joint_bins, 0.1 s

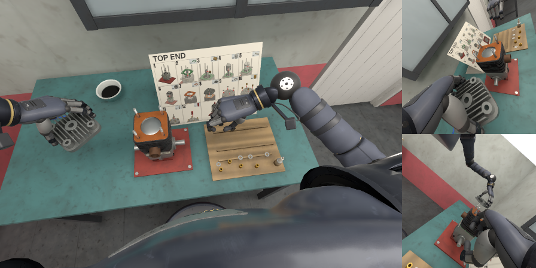R joints 1 43 -13 117 98 -72 -65, 360 -141 215, 0 42 -91, 1 91 42, 16, tips 17 25 107, 17 69 108, 6 43 74, -10 40 66, -21 39 59. L joints 38 70 -46 114 87 -56 -23, 462 266 252, -1 1 -100, -55 83 1, 96, tips 15 10 123, 21 -111 120, 4 -110 125, -12 -110 121, -28 -103 103. Torso joints 769. Base. Head -16 63. Camera 111 -17 732, 43 -12 -89, -27 -96 0

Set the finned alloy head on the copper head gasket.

128 128 128 128 128 128 128 43 128 128 128 128 128 128 128 128 128 128 128 128 128 128 128 137 118 128 129 132 114 124 242 128 128 128 128 128 128 128 128 128 128 128 128 128 128 128 128 128 128 128 128 128
